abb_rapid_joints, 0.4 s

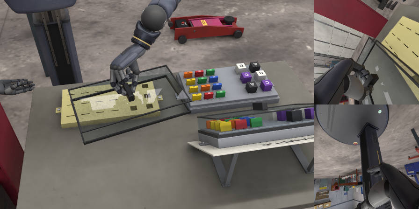R joints 1 53 -86 74 -27 53 -129, 60 -171 684, 5 98 20, -58 19 -80, 96, tips 15 -12 123, 21 106 124, 4 106 125, -13 107 122, -28 104 102. L joints 86 56 -91 94 108 -44 -68, 601 202 1026, 44 -1 -90, -2 100 -2, 12, tips 16 -31 124, 23 -59 125, 7 -58 125, -10 -41 57, -22 -41 51. Torso joints 747. Base. Camera 1305 80 1666, -68 21 -70, 29 96 0
T_ROB_R: MoveAbsJ [0.7,52.9,-85.9,74.2,-27.2,53.4,-129.0], vmax, fine, tool0;
T_ROB_R: g_MoveTo 96.0;
T_ROB_R: Set_thumb [15.0,-12.0,123.1];
T_ROB_R: Set_index [21.1,105.7,124.2];
T_ROB_R: Set_middle [4.0,106.3,125.3];
T_ROB_R: Set_ring [-12.5,106.7,121.6];
T_ROB_R: Set_little [-28.1,104.4,102.2];
T_ROB_L: MoveAbsJ [85.7,55.5,-91.1,94.2,107.6,-44.2,-67.8], vmax, fine, tool0;
T_ROB_L: g_MoveTo 12.2;
T_ROB_L: Set_thumb [15.8,-31.5,123.9];
T_ROB_L: Set_index [23.3,-59.1,125.3];
T_ROB_L: Set_middle [6.8,-58.2,125.3];
T_ROB_L: Set_ring [-10.0,-41.1,56.6];
T_ROB_L: Set_little [-21.7,-41.4,51.4];
Set_torso [746.6];
Set_base [0.0,0.0,0.0];

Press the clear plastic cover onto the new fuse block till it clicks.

T_ROB_R: MoveAbsJ [0.6,52.9,-85.9,74.2,-27.2,53.4,-129.1], vmax, fine, tool0;
T_ROB_L: MoveAbsJ [82.1,72.4,-87.6,104.6,114.2,-48.1,-79.3], vmax, fine, tool0;
T_ROB_L: g_MoveTo 0.0;
T_ROB_L: Set_thumb [14.8,-46.5,118.9];
T_ROB_L: Set_index [21.8,-51.4,122.1];
T_ROB_L: Set_middle [6.2,-49.9,121.1];
T_ROB_L: Set_ring [-10.0,-43.1,55.6];
T_ROB_L: Set_little [-21.0,-40.7,51.9];
